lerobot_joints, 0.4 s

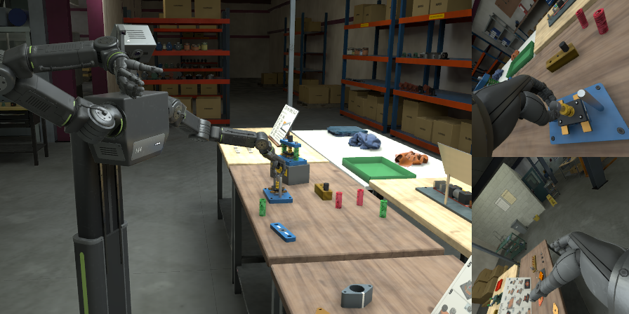R joints 43 131 0 138 -98 68 -9, 381 -364 642, 96 14 -23, 6 -95 -30, 81, tips 13 -10 103, 18 89 104, 3 90 105, -11 90 102, -24 88 86. L joints -14 63 17 66 45 -49 29, 363 727 114, -6 4 -100, -64 -77 1, 13, tips 12 -27 104, 19 -54 104, 7 -52 105, -9 -36 47, -18 -35 43. Torso joints 874. Base. Camera 1026 -1336 714, -38 89 -23, 92 39 0
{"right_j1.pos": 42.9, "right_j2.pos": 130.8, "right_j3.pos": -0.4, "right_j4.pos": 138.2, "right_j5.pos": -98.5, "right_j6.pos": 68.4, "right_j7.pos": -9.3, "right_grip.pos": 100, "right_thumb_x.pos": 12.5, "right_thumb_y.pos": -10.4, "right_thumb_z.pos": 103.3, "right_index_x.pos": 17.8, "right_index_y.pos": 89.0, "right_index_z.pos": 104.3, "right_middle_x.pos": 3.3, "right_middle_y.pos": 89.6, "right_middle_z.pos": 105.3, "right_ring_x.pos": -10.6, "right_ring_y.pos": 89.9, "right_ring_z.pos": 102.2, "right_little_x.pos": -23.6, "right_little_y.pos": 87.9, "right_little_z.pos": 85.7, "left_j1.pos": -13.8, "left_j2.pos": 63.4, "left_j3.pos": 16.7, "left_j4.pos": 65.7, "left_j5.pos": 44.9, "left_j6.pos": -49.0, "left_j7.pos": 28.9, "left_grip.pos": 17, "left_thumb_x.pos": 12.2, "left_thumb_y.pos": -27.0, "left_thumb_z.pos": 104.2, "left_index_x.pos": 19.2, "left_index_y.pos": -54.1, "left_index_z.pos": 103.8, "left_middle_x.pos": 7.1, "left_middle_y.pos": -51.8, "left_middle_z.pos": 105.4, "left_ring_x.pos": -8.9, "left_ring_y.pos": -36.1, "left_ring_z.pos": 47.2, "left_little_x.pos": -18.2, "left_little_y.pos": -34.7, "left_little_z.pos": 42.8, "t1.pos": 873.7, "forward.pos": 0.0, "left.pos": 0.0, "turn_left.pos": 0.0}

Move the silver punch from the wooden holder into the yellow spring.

{"right_j1.pos": 42.9, "right_j2.pos": 130.8, "right_j3.pos": -0.4, "right_j4.pos": 138.2, "right_j5.pos": -98.5, "right_j6.pos": 68.4, "right_j7.pos": -9.3, "right_grip.pos": 100, "right_thumb_x.pos": 12.5, "right_thumb_y.pos": -10.3, "right_thumb_z.pos": 103.3, "right_index_x.pos": 17.8, "right_index_y.pos": 89.0, "right_index_z.pos": 104.3, "right_middle_x.pos": 3.3, "right_middle_y.pos": 89.6, "right_middle_z.pos": 105.3, "right_ring_x.pos": -10.6, "right_ring_y.pos": 89.9, "right_ring_z.pos": 102.2, "right_little_x.pos": -23.6, "right_little_y.pos": 87.8, "right_little_z.pos": 85.8, "left_j1.pos": -12.8, "left_j2.pos": 62.7, "left_j3.pos": 15.7, "left_j4.pos": 64.1, "left_j5.pos": 44.9, "left_j6.pos": -47.7, "left_j7.pos": 28.0, "left_grip.pos": 0, "left_thumb_x.pos": 13.3, "left_thumb_y.pos": -47.5, "left_thumb_z.pos": 96.3, "left_index_x.pos": 17.4, "left_index_y.pos": -47.7, "left_index_z.pos": 101.9, "left_middle_x.pos": 4.8, "left_middle_y.pos": -37.3, "left_middle_z.pos": 98.3, "left_ring_x.pos": -9.0, "left_ring_y.pos": -36.4, "left_ring_z.pos": 47.1, "left_little_x.pos": -17.8, "left_little_y.pos": -34.7, "left_little_z.pos": 42.8, "t1.pos": 873.7, "forward.pos": 0.0, "left.pos": 0.0, "turn_left.pos": 0.0}
